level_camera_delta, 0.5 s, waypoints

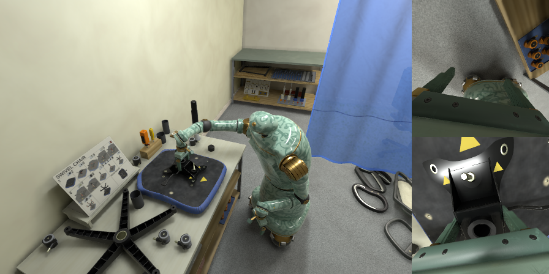R -193 975 1107, -2 100 -5, -46 -5 -89, 86. L 270 1317 880, -5 99 15, -29 -15 95, 110. Base. Camera 1745, -3 57 82, 100 5 0

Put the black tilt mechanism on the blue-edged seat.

R482509484503493498490 L500500500500500500500 B500500500
